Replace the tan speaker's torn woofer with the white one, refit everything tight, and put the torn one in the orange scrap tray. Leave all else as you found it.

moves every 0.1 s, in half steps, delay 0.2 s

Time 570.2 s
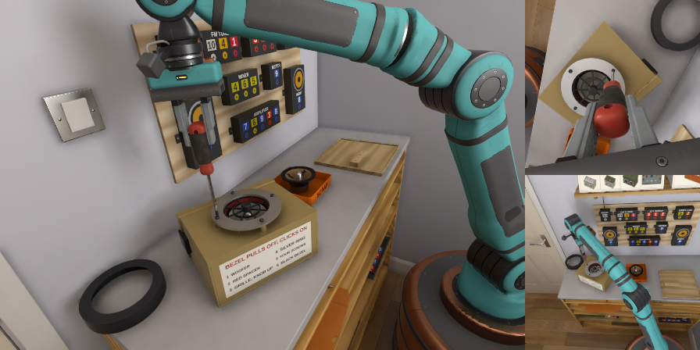C527 R468544368501600500400501493030

R506496502499354502500
R504496501500356500500
R503496503500356500500
R503498503500354500500
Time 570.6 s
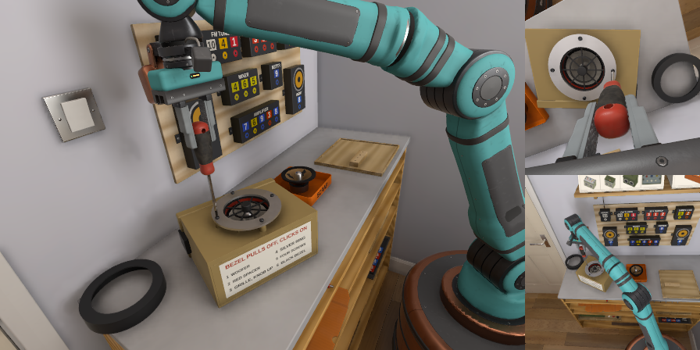C527 R468544368500600500436500423030

R503498503500354500500
R503496503499354502500
R503498503500362500500
R503504503498398499500
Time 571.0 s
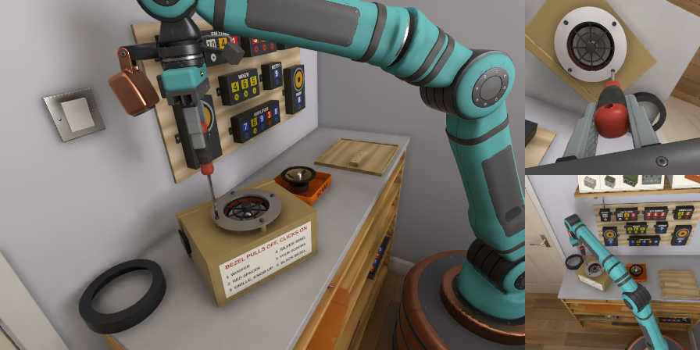C527 R468544368500600500511500401030

R503510503498450499500
R504508501500520500500
R504504500500580500500
R503502499501618498500
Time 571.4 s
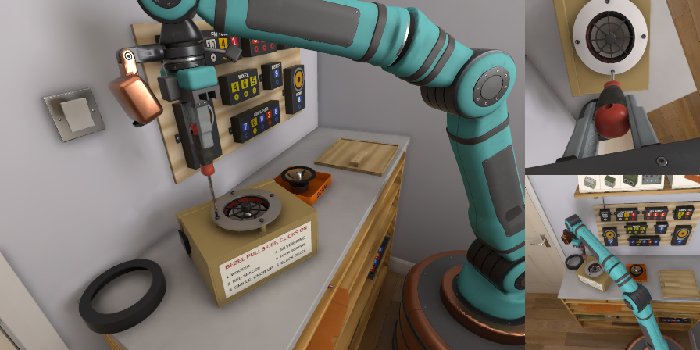C527 R468545369500600500565500424030

R503502499501638498500
R503504499501644498500
R503504499500648500500
R503504499501648498500
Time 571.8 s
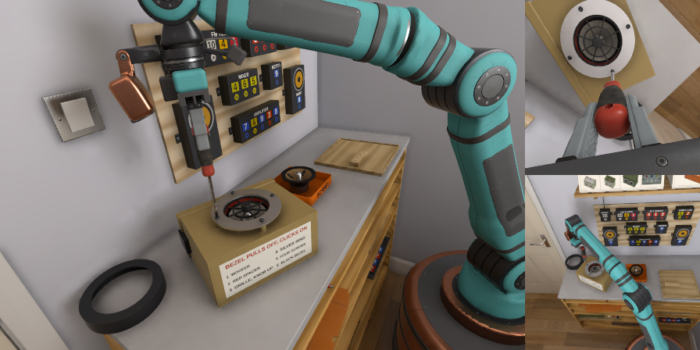C527 R468545369500600500520500402030

R501502498501648498500
R501504498501648498500
R501504498501648498500
R500504500501648498500
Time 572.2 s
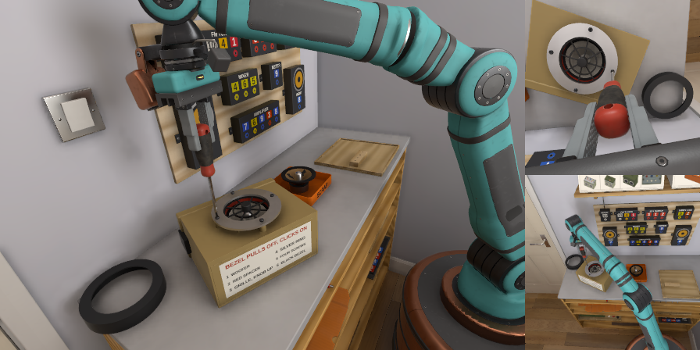C527 R468545368500600499436500423030

R500502500501648498500
R500504500501648498500
R500504500501648498500
R502504501500648500500
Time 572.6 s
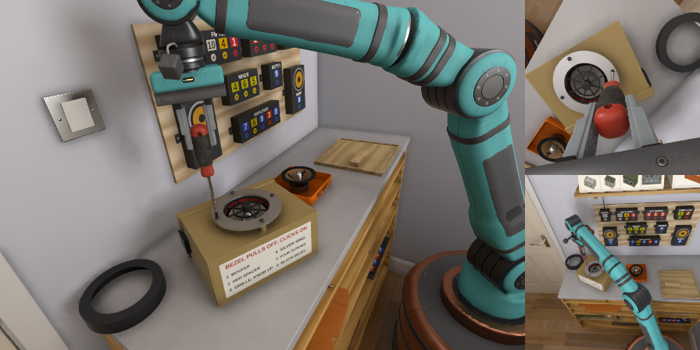C527 R468545368500600499402500482030

R501502503501642498500
R501502503501604498500
hold
R502502501500526500500
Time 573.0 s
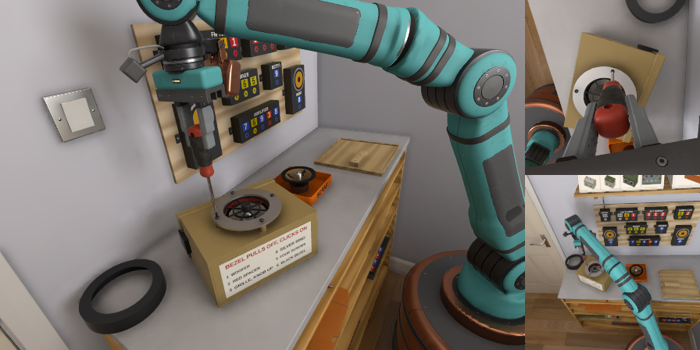C527 R468545368499600500419500558030

hold
hold
hold
R502496501
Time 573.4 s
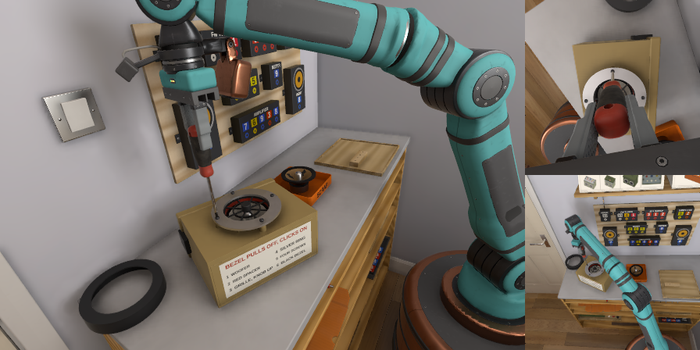C527 R467545368500600500436500577030

R502490501500494500500
R502488501500458500500
R504488500500414500500
R504490500500380500500
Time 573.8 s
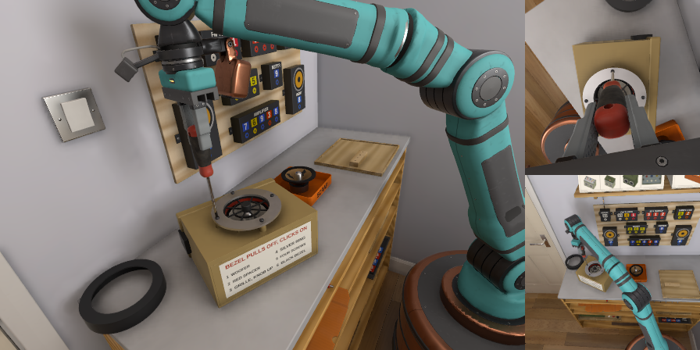C527 R467545368500600500435500576030

R506494500500364500500
R506496500500358500500
R506496500499354502500
R506496502499354502500
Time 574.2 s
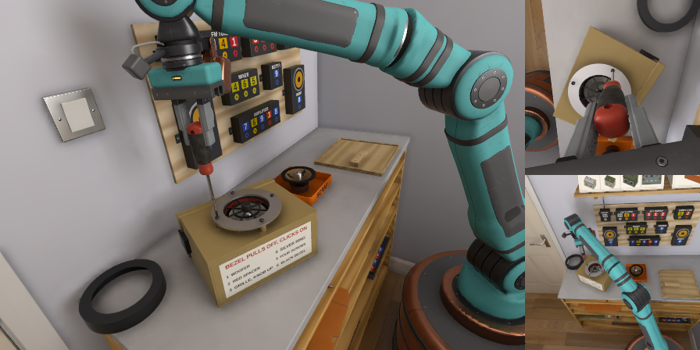C527 R468544368501600500403501523030

R506496502499354502500
R506498502500354500500
R506498502500354500500
R504498501500354500500
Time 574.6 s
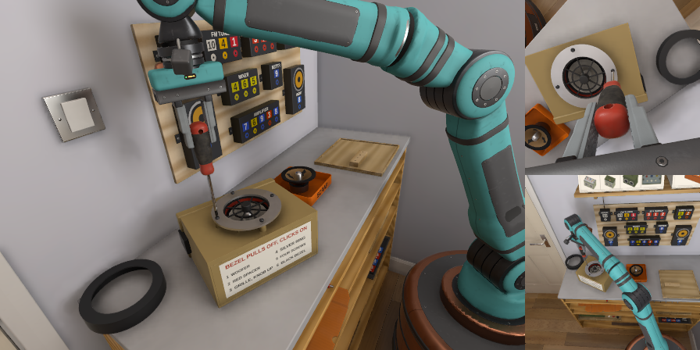C527 R468544368500600500422500438030

R503496503499354502500
R503496503499354502500
R505496504500356500500
R503496503500356500500
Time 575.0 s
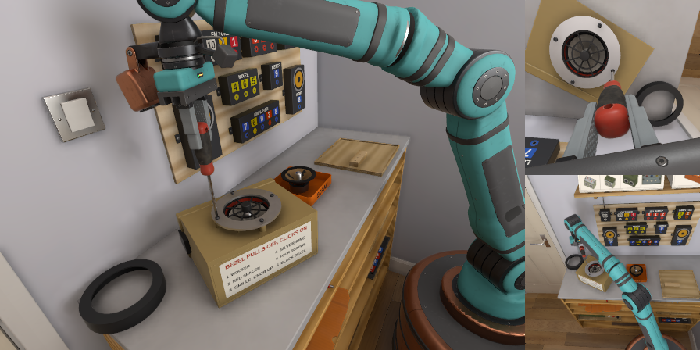C527 R468544368500600500481500402030

R503498503500362500500
R501504503498398499500
R503510503498448499500
R504510501500520500500
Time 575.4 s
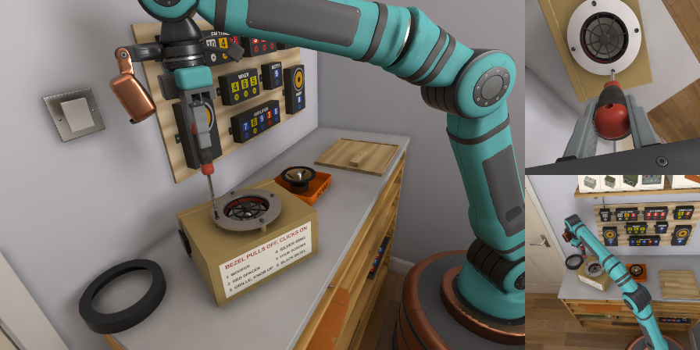C527 R468544369500600500560500420030

R504504500500580500500
R503504499500618500500
R503504499501638498500
R501504498501644498500
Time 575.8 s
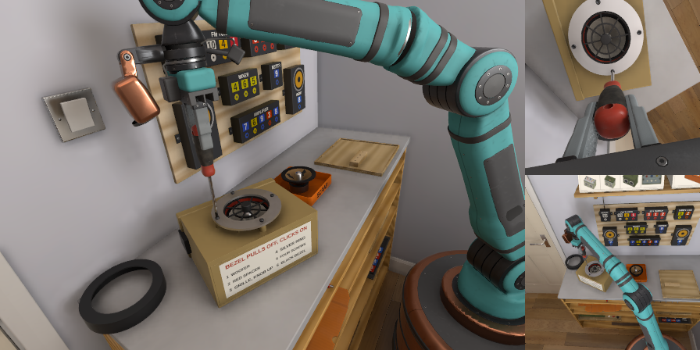C527 R468545369500600500546500411030

R503504499501646498500
R503504499501648498500
R501504498500648500500
R501504498501648498500
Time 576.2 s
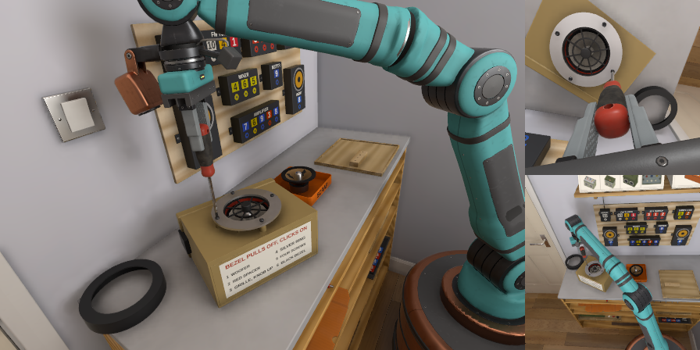C527 R468545368500600500472500404030

R501504498501648498500
R500504500501624498500
R502504501500582500500
R502504501
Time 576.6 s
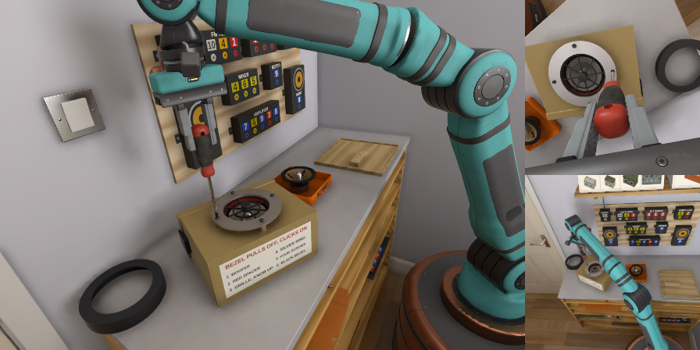C527 R468545368500600500412500453030

hold
hold
R502504501501506498500
hold
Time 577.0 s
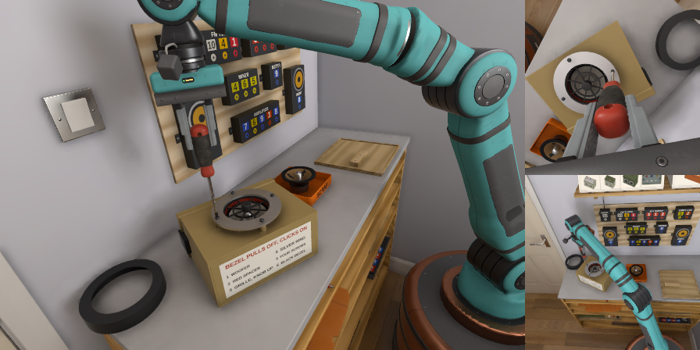C527 R468545368500600500403500476030

hold
hold
R502504501500536500500
R502504501500568500500
R500504500500592500500
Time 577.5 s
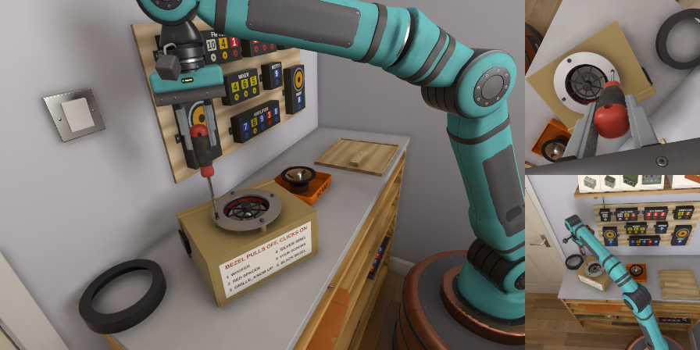C527 R468545368500600500403500477030

R500504500500598500500
R500504500501576498500
hold
hold
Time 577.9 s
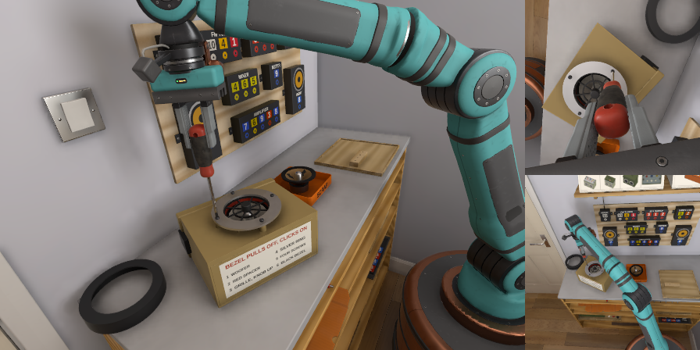C527 R468545368500600500402500521030

hold
hold
hold
R502500501500494500500
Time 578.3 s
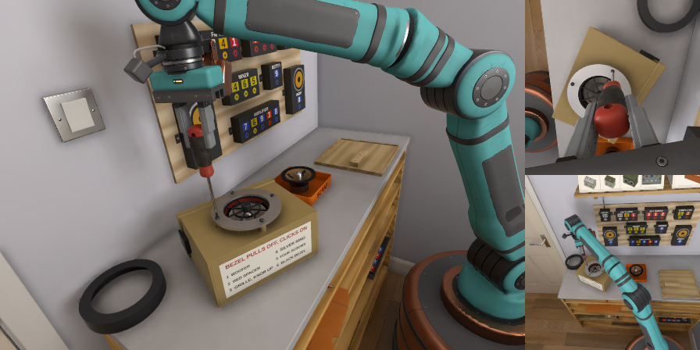C527 R468545368500600500405500532030

R504496501500484500500
R504488501500484500500
R504480501500480500500
R506474502500450500500
R505476504500410500500
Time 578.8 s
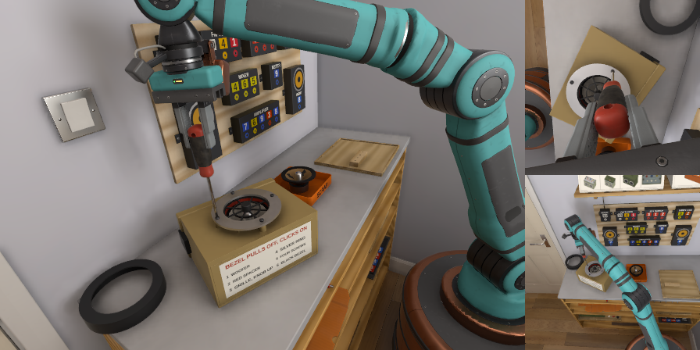C527 R467545368500600500404500527030

R506480511499376502500
R509486521499362502500
R515490534499358502500
R517492545500358500500
